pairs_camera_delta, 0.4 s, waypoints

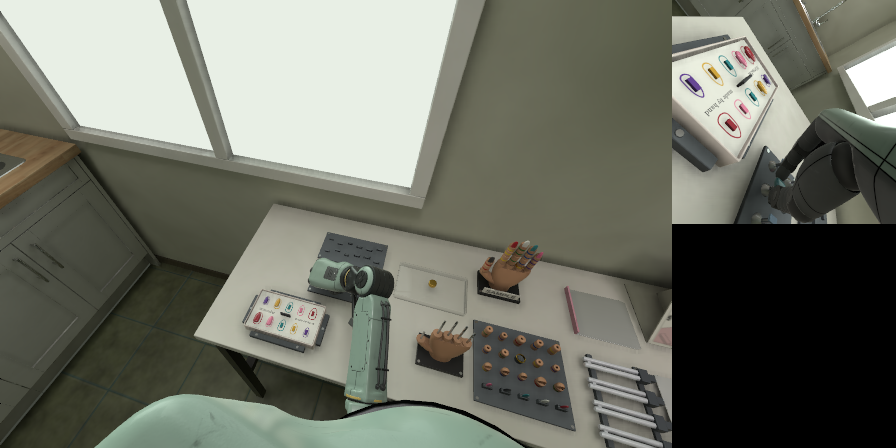R -24 181 912, 5 31 95, -93 -32 16, 2, tips 19 41 149, 21 71 150, 8 53 85, -13 49 76. Base. Head 41 49. Camera 847, 0 -66 -75

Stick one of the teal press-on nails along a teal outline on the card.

position x=+0 y=-5 z=-6 rotation rx=-0.5 ry=+0.0 rz=+0.0 grip=-1 thumb thumb_x=+0 thumb_y=+2 thumb_z=-1 index index_x=+0 index_y=-2 index_z=-1 middle middle_x=+0 middle_y=+0 middle_z=+0 ring ring_x=+0 ring_y=+0 ring_z=+0 | base forward=+0 left=+0 turn_left=+0.0 | head pan=-0.1 tilt=+0.0
